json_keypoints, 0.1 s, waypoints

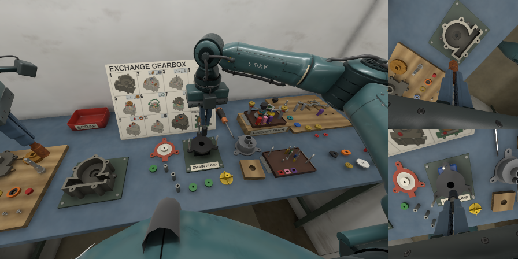R 469 -101 1030, -2 0 -100, 1 -100 0, 5. L 392 328 1101, 1 0 -100, -91 -42 -1, 5. Base. Head -9 45. Camera 110 -12 1354, 70 -11 -70, -15 -99 0
{"right": {"points": [470.6, -100.8, 1150.1, 468.6, -88.5, 1030.1, 469.0, -113.1, 1030.1]}, "left": {"points": [390.7, 328.3, 1221.2, 380.4, 323.1, 1101.1, 402.8, 333.4, 1101.3]}, "base": [0.0, 0.0, 0.000], "head": [-0.149, 0.780]}

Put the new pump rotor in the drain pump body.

{"right": {"points": [473.6, -95.2, 1117.3, 472.7, -85.3, 997.3, 472.8, -105.4, 997.4]}, "left": {"points": [390.4, 330.0, 1221.5, 382.4, 323.8, 1101.6, 400.6, 332.2, 1101.6]}, "base": [-0.4, -0.4, 0.000], "head": [-0.152, 0.780]}
